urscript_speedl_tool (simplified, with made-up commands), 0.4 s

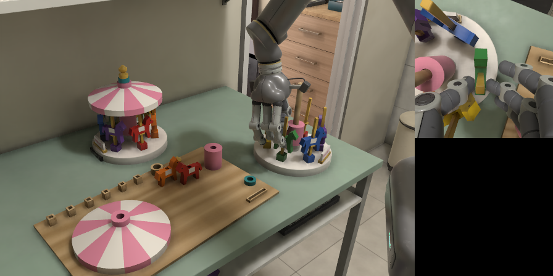R 196 533 948, 17 98 -14, -59 -1 -81, 14, tips 0 -25 177, 30 30 178, 0 12 176, -30 30 178. Base. Camera 635, 0 50 87, 100 -1 0

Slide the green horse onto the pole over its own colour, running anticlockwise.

speedl(in_tool([0.000, 0.000, -0.025, 0.00, 0.00, 0.02]), a=5)
rq_move(197)
set_thumb([0.000, -0.017, -0.002])
set_index([0.000, 0.004, 0.000])
set_middle([0.000, 0.038, 0.003])
set_ring([0.000, 0.004, 0.000])
set_base([0.000, 0.000, 0.000])
